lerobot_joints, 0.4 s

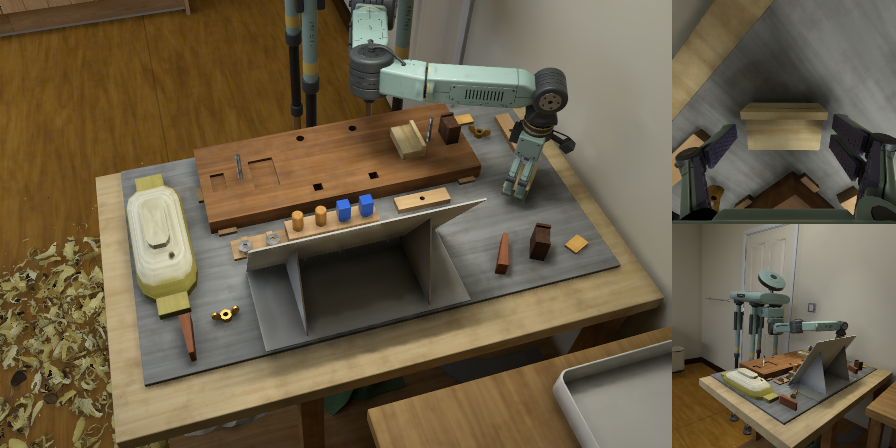R joints 26 101 -87 91 -79 93 18, 739 191 43, 0 0 -100, 74 -68 0, 110. Torso joints 578. Base. Camera 1602 -505 1120, -61 18 -78, 28 96 1
{"j1.pos": 25.7, "j2.pos": 101.0, "j3.pos": -87.3, "j4.pos": 90.7, "j5.pos": -78.6, "j6.pos": 92.6, "j7.pos": 18.0, "grip.pos": 92, "t1.pos": 577.6, "forward.pos": 0.0, "left.pos": 0.0, "turn_left.pos": 0.0}

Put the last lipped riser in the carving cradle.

{"j1.pos": 26.0, "j2.pos": 100.3, "j3.pos": -87.9, "j4.pos": 91.3, "j5.pos": -79.4, "j6.pos": 91.6, "j7.pos": 18.2, "grip.pos": 92, "t1.pos": 577.6, "forward.pos": -0.1, "left.pos": -0.1, "turn_left.pos": 0.0}
